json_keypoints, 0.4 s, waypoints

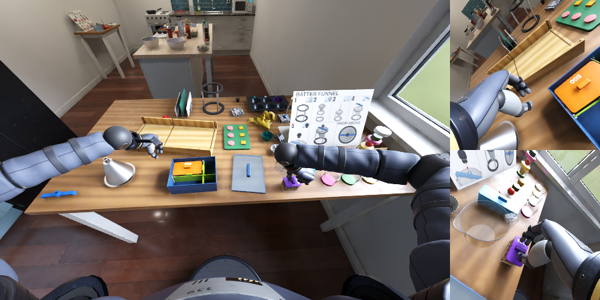R 461 -299 74, 0 0 -100, 9 -100 0, 24, tips 15 28 124, 24 66 125, 7 66 126, -10 41 66, -22 39 59. L 559 300 124, -1 0 -100, -100 7 1, 17, tips 15 -31 124, 24 -62 125, 6 -63 125, -10 -40 66, -22 -39 59. Base. Head 0 49. Camera 129 0 637, 66 0 -75, 0 -100 0
{"right": {"points": [460.6, -298.5, 193.6, 459.1, -276.8, 73.6, 463.1, -320.4, 73.6], "thumb": [15.2, 27.6, 124.4], "index": [23.9, 66.5, 125.2], "middle": [6.7, 66.3, 125.6], "ring": [-9.7, 40.7, 66.3], "little": [-21.7, 38.9, 59.5]}, "left": {"points": [559.8, 300.7, 243.7, 540.4, 301.5, 123.9, 577.0, 298.9, 123.6], "thumb": [14.9, -31.0, 124.4], "index": [23.6, -62.4, 125.5], "middle": [6.2, -62.8, 125.4], "ring": [-9.8, -40.1, 65.9], "little": [-21.6, -38.9, 59.3]}, "base": [0.0, 0.0, 0.000], "head": [-0.002, 0.849]}

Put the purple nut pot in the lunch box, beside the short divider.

{"right": {"points": [459.6, -298.5, 185.0, 458.3, -276.7, 65.0, 462.4, -320.4, 65.0], "thumb": [15.4, 27.5, 124.4], "index": [23.9, 66.4, 126.0], "middle": [6.7, 66.5, 125.7], "ring": [-9.7, 40.7, 65.9], "little": [-21.6, 38.8, 59.4]}, "left": {"points": [559.7, 300.9, 243.7, 540.2, 301.7, 123.9, 577.2, 299.0, 123.5], "thumb": [14.8, -31.0, 124.4], "index": [23.6, -62.5, 125.4], "middle": [6.2, -62.0, 125.5], "ring": [-9.9, -40.2, 65.4], "little": [-21.4, -38.9, 59.4]}}
